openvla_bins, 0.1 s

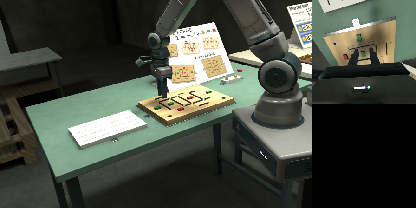R 26 -41 1255, 7 93 37, -37 -32 87, 32. Base. Camera 517, -10 -92 -38

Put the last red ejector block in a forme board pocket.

141 120 139 128 138 134 75 128 128 128
